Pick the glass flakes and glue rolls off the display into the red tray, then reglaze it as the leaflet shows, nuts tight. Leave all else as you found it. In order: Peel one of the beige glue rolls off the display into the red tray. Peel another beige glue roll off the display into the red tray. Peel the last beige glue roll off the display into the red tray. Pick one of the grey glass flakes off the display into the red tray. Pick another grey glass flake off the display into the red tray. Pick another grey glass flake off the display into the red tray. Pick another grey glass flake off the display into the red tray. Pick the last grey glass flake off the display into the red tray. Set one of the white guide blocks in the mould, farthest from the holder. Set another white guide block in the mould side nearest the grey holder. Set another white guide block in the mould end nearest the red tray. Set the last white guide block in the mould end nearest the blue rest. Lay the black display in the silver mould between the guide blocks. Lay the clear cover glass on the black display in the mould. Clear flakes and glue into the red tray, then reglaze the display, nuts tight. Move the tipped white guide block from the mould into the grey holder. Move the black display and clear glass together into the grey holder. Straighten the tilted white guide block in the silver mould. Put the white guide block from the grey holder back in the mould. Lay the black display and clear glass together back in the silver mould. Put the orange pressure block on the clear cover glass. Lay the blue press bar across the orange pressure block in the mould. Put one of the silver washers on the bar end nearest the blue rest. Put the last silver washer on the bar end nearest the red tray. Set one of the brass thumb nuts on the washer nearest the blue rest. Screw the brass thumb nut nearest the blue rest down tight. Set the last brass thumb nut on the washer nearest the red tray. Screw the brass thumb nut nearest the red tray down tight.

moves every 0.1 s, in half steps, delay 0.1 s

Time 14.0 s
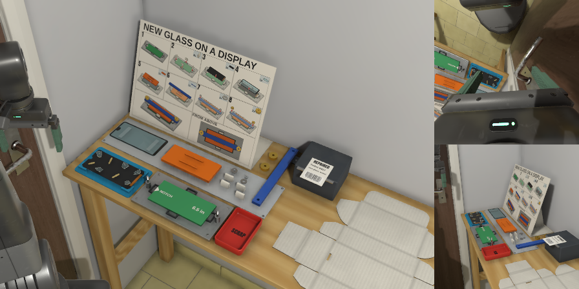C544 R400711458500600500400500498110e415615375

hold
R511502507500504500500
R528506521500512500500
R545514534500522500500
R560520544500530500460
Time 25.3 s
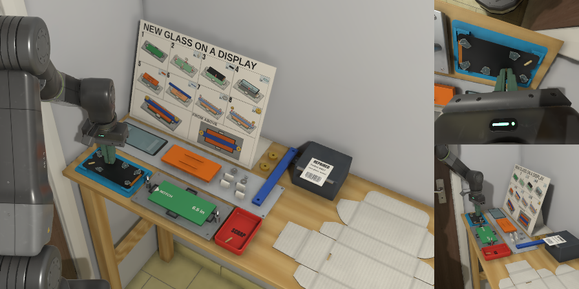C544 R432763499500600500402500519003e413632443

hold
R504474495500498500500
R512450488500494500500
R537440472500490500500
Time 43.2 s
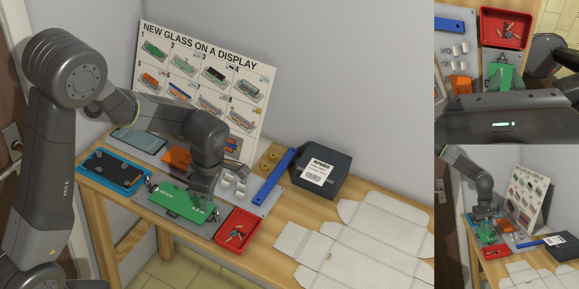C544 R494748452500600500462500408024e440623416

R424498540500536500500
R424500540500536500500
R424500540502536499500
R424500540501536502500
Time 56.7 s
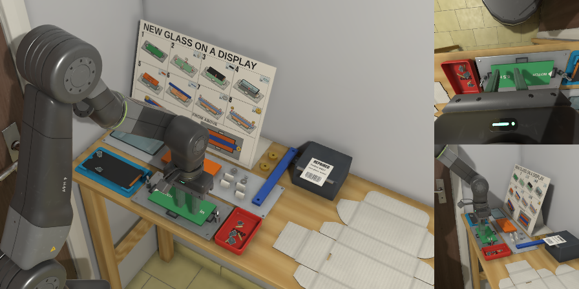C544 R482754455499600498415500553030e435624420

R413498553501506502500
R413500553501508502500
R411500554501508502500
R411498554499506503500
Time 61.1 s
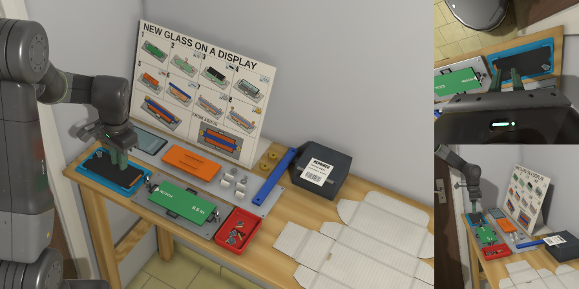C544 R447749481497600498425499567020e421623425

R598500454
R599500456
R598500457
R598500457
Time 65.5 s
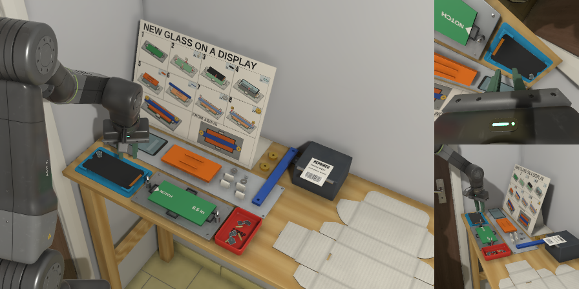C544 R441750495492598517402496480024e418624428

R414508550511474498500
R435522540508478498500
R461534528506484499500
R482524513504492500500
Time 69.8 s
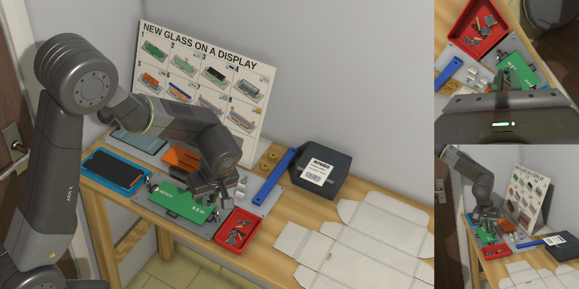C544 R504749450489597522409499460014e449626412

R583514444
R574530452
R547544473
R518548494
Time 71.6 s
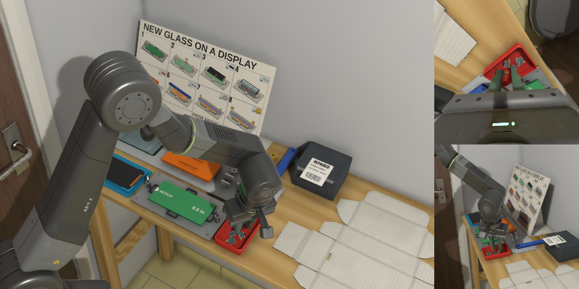C544 R520756441491598520406498466020e462632413

R499486533489532502500
R499494538489532502500
R498498540489532502500
R498500540491534501500
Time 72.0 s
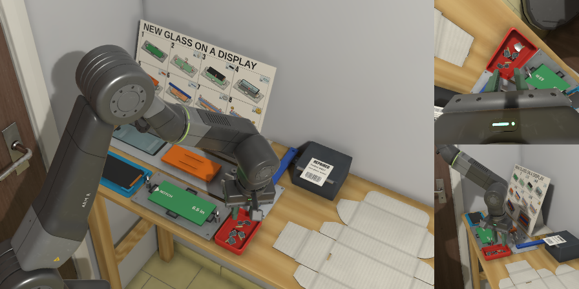C544 R520754449493599514401495490032e460632418

R498498540491534501500
R500498539491534501500
R499500538491534501500
R497498539492534498500
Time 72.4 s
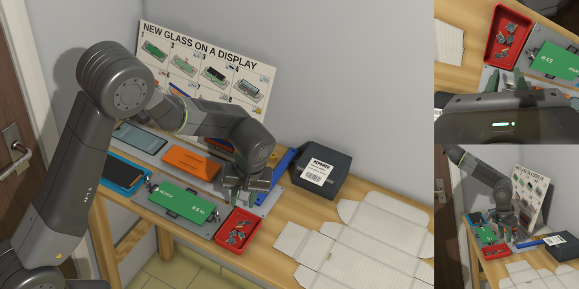C544 R520754458495600508401494516032e459634424

R497498539492532498500
R500500539492532498500
R499502538492532498500
R498504529494528497500
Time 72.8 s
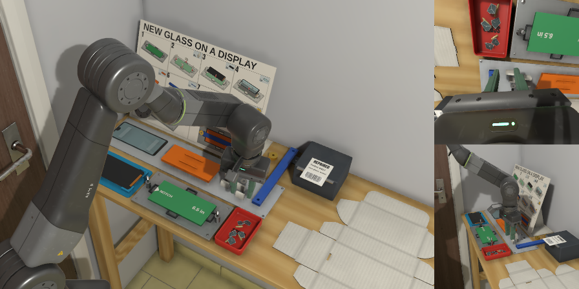C544 R520754466498600502408498540032e459637430

R497510515496522498500
R499508505
hold
hold
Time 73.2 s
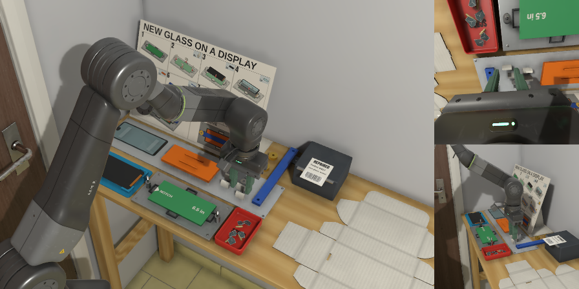C544 R520756470500600499414500552032e459638432

hold
hold
R499510498500502500500
R499524498502504499500
R497528499
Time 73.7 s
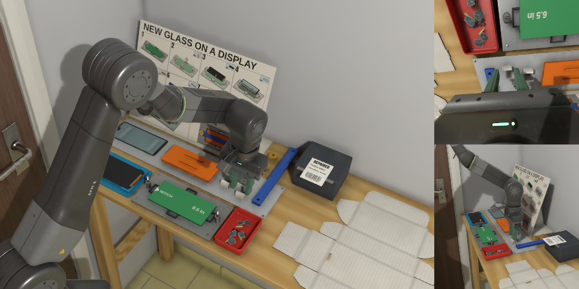C544 R520758470500600500415500553032e460639433

R497522499
R497514499
R499506498
hold
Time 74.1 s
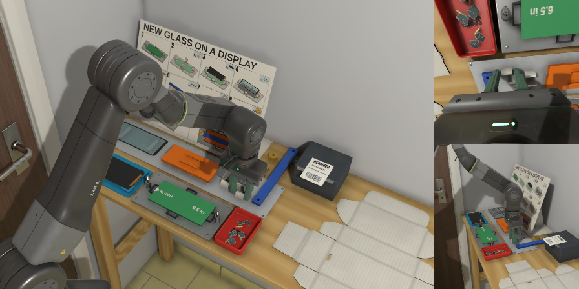C544 R520762470500600500415500553032e461641434

R499500498500500500468
hold
hold
hold
hold
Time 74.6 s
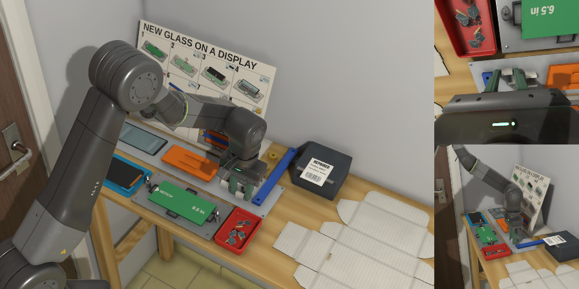C544 R520762470500600500415500553023e462641434

hold
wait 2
R491474496498500501500
R479452492498500504500
R449450481497500506500
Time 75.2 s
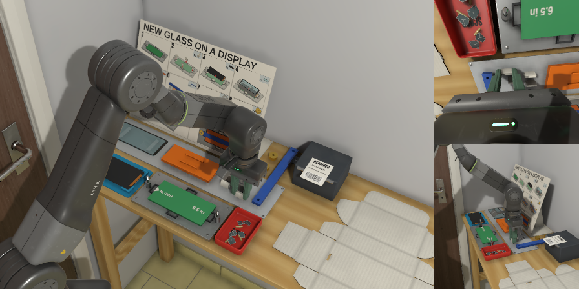C544 R519759470499600499415500553023e459638432

R421462472497500506500
R406476467495500507500
R402490462495500507500
R400498464495498507500
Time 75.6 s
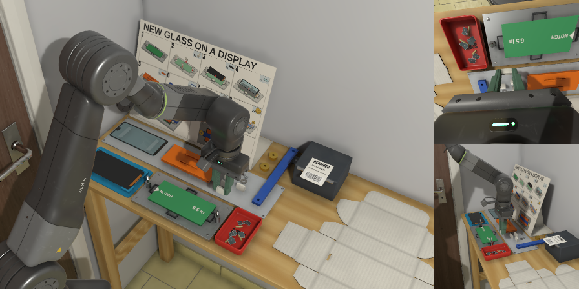C544 R502752463494600496415497553023e448630426

R401502465496498509500
R408510466496500509500
R420518470495500507500
R449524481496500505500
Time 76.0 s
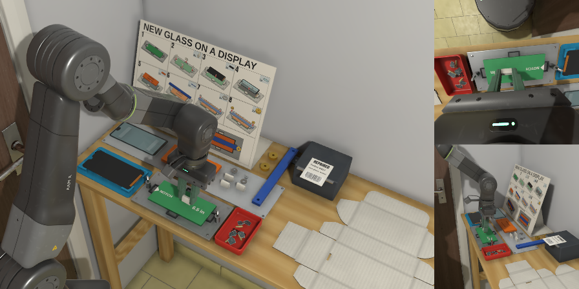C544 R482754456489599493415494553023e439626422

R478524490
R494516497
hold
hold
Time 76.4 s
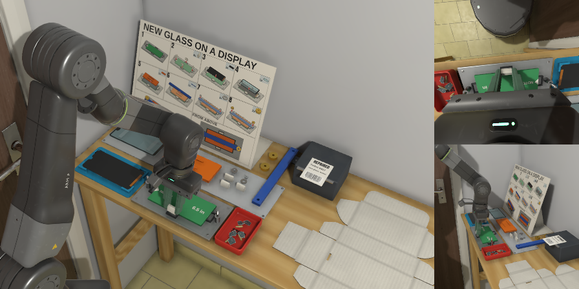C544 R477758454487599492415493553023e440626424

hold
R500504500501500502500
R498508501
R500506500498500501500
R503502501499500498500
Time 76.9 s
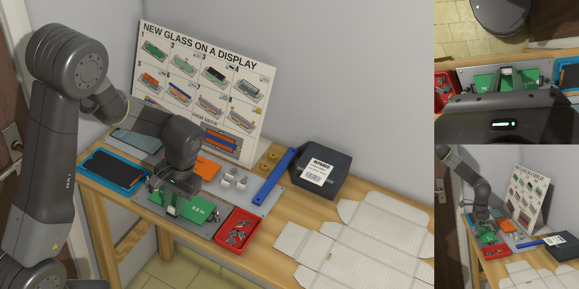C544 R477759454486599492415492553023e441627425

R502500499507500492500
R499500498512500484500
R499502498510500482500
R499502498509500483500
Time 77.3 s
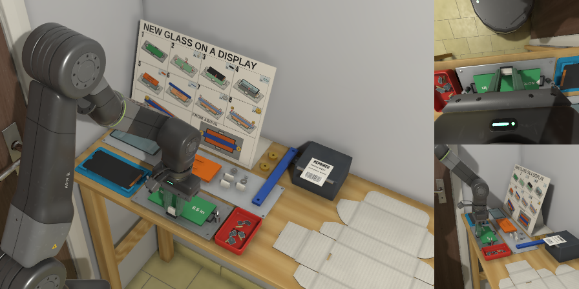C544 R477760454494600497415496553023e438625423

R499504498
R497504499
hold
hold
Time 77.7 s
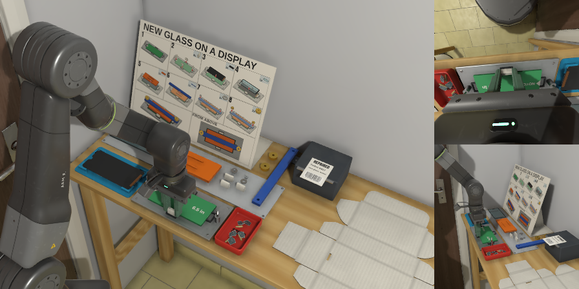C544 R477761454499600500415499553023e437625423

hold
R499500498500500500510
R499500498500500500508
hold
hold
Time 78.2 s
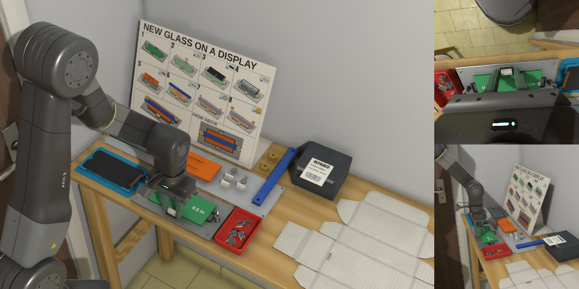C544 R477761454499600500415499552033e437625423

R499488498
R500472500
R515464514
R540470537500498500500
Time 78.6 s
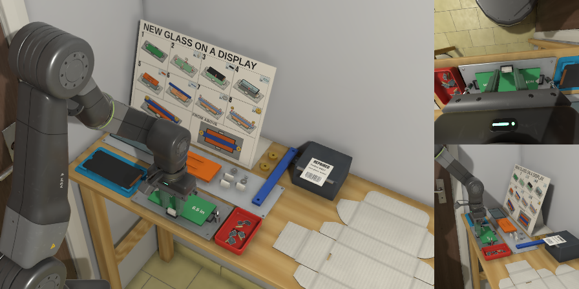C544 R479756456499600500415499552031e436624420

R561480553
R572492560
R574498563502498499500
R572500564
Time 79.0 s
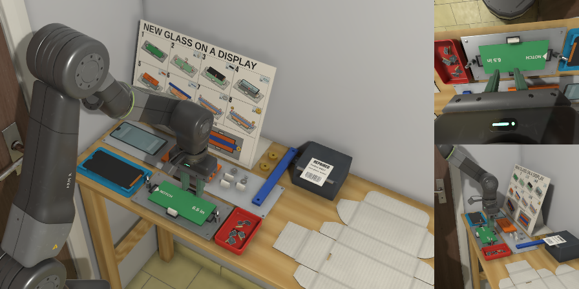C544 R494754469499600500414499551031e443629427

R573498562
R573498562
R565502555500498500500
R548510542
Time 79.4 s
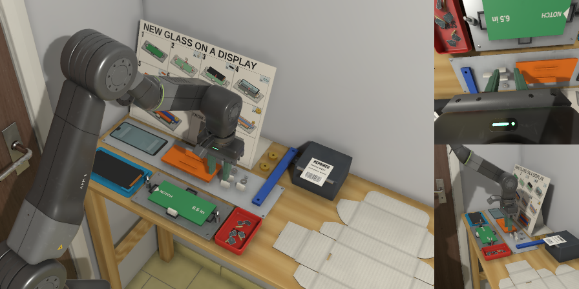C544 R509754482499600500414499550031e453638437

R528510523
R510504508
hold
hold
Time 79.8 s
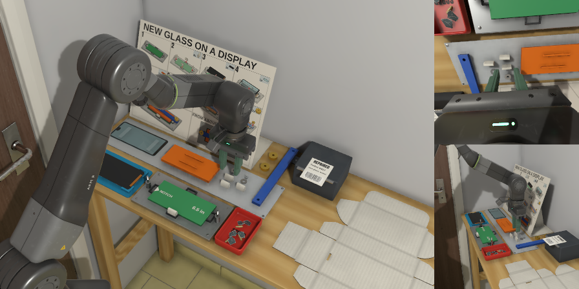C544 R513755486499600500414499550031e456641439

hold
hold
R496498498
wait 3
R498512497501500497500
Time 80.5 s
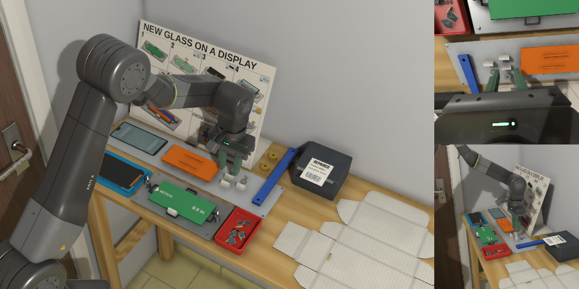C544 R513755486499600500414499550031e456641439

R498524497
R499526498
R499522498
R499514498
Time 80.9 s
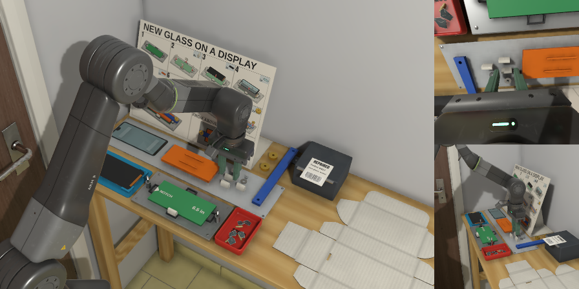C544 R513761485500600500414500550031e457643441

R497506499
R497502499
hold
R499498498500500500469
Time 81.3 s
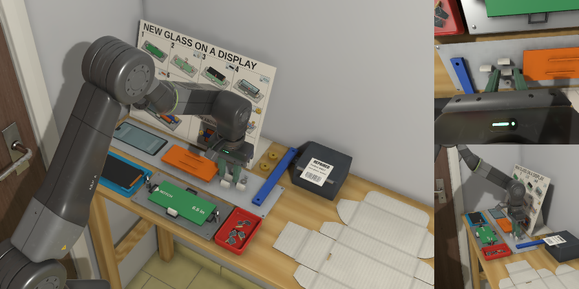C544 R513762485500600500414500550031e457643442

hold
hold
hold
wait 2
R493478495503500498500
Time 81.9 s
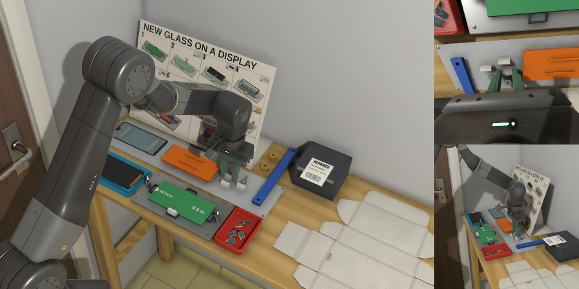C544 R513762485500600500414500550023e457644442

R485456490506502499500
R461450477509502499500
R438458465509500499500
R422474458511500498500
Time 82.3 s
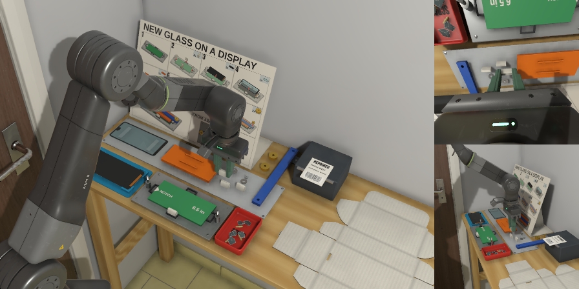C544 R505753481501600506414498551023e449634433

R420492454512502500500
R425508458512502500500
R437520467509502499500
R461524481506500499500
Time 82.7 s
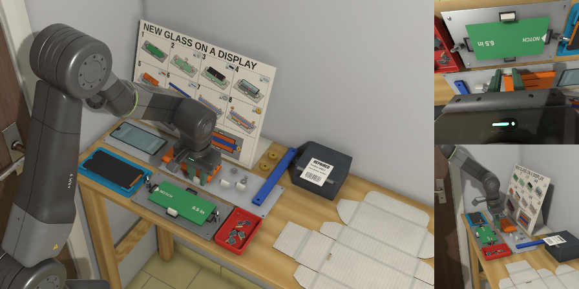C544 R489754472502599514415494552023e441627425

R485522495503500501500
R496514500
R498504501
hold
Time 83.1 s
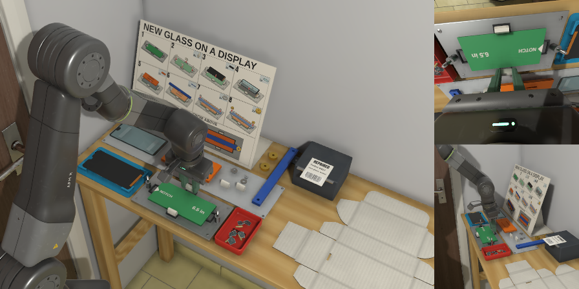C544 R488758472502599515415493552023e441628426

hold
R499504498
R499510498
R499508498
R500502496498500501500
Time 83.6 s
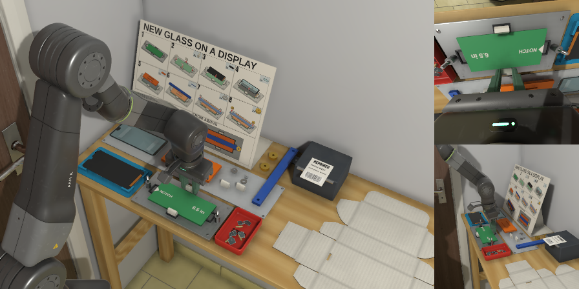C544 R488759472501599515415493552023e442628427

R500500496489500502500
R498500497480500502500
R497502499479500500500
R497502499484500500500
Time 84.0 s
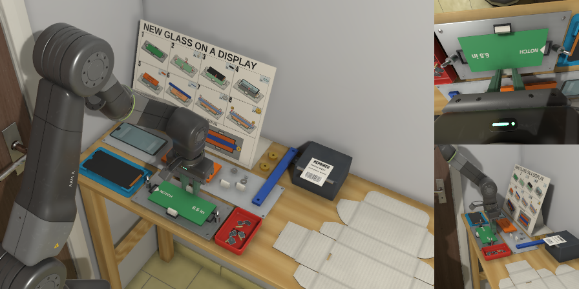C544 R488760472500600506415497552023e442630431

R497504499491500501500
R497504499
hold
hold
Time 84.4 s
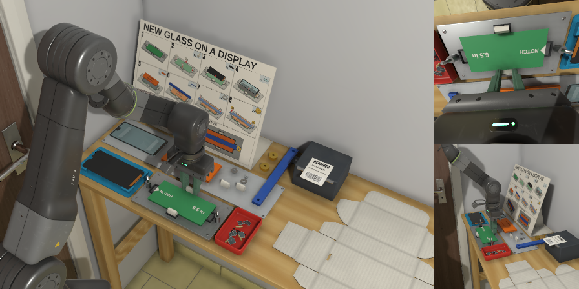C544 R488761472500600500415500552023e443631432

R497500499500500500510
R497500499500500500508
hold
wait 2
R499498498
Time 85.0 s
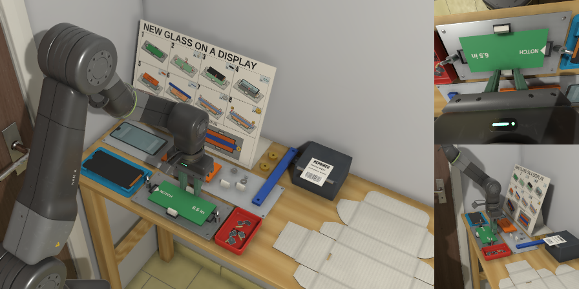C544 R488761472500600500415500552031e443631433

R499494498
R499482498
R505468501
R531466510500502500500
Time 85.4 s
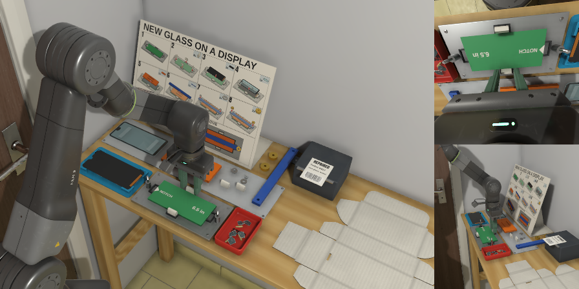C544 R488757472500600500415500552031e442630431

R559472519500504500500
R579484524500504500500
R581496524500504500500
R568506521
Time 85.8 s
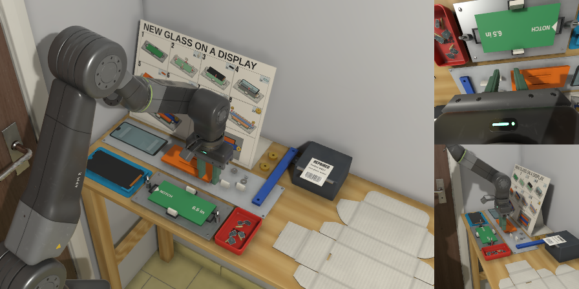C544 R504754477499600500416500555031e449634433

R546510515502502499500
R522506506
hold
hold
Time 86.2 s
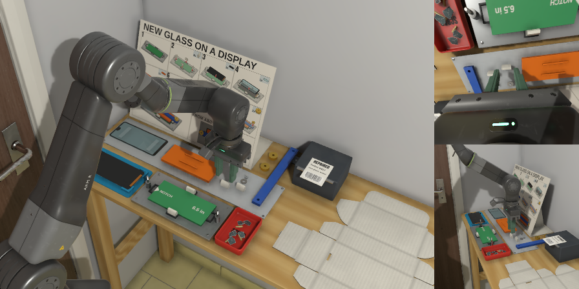C544 R511756480500600500417499555031e454638436

hold
R496512498
R496524498499502498500
R499528498
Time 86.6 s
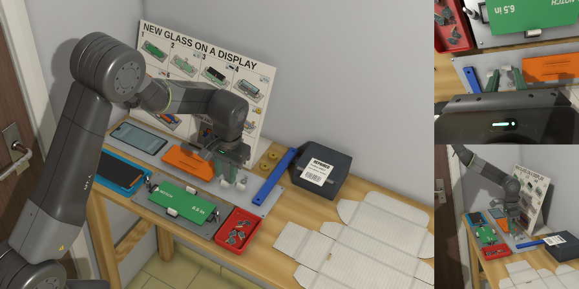C544 R510758479500600500417500556031e454639437

R499522498
R499514498
R497506499
hold
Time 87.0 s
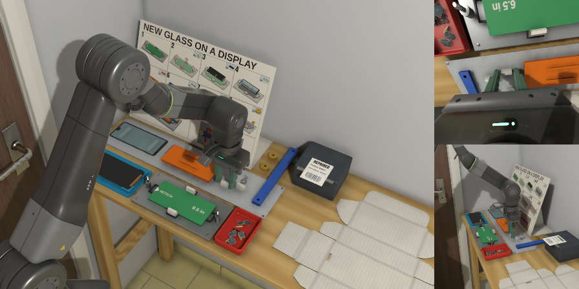C544 R510762479500600500417500556031e456640438

hold
R499498498500500500469
hold
hold
hold
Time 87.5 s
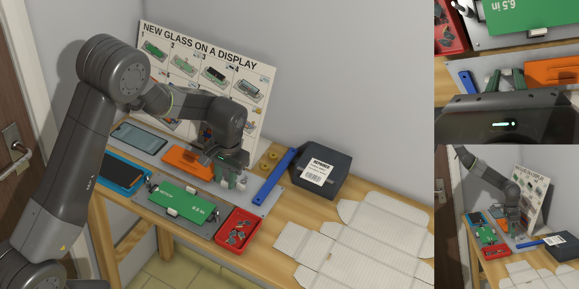C544 R510762479500600500417500556023e456640439

hold
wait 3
R498488497500492500500
R498478497500484500500
R497472495501474497500
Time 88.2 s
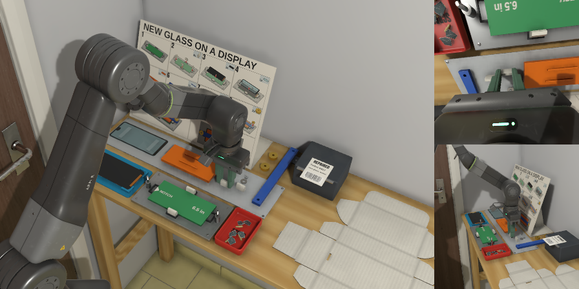C544 R510760479500600500414500551023e455639438

R495474491500466496500
R493476483500464496500
R492478479498464497500
R491482477498464497500
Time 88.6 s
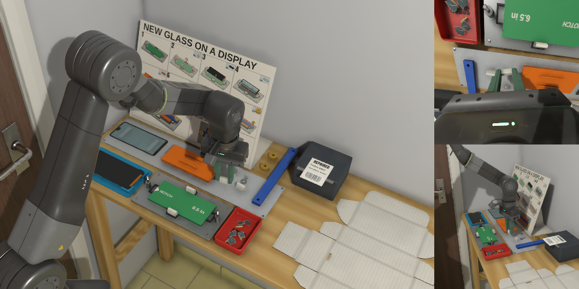C544 R509755476503600500404503526023e452636434

R489484477498464497500
R488488475498464497500
R488492472498464497500
R488494472498464497500
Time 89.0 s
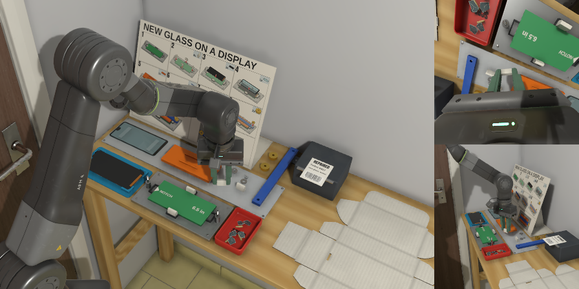C544 R507753471506600500400506499023e449632430

R488494472498466497500
R488496472496466498500
R488498472495464496500
R488498472497464495500
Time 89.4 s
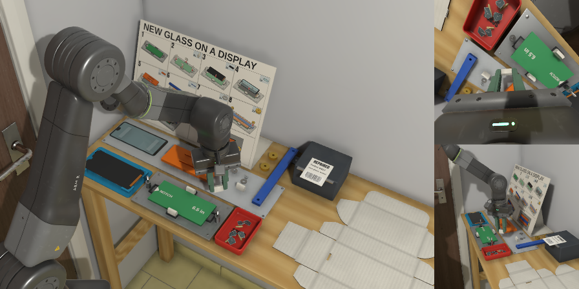C544 R505752465509600499404508472023e446629426

R487498470498464497500
R488498472496464498500
R488498472495464496500
R488500472495464496500
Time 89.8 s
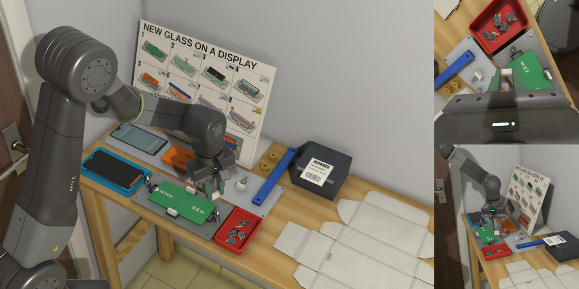C544 R503752459511599499416509446023e444627423

R488502472496464498500
R489504474495466496500
R490508476495466496500
R492514479494466497500
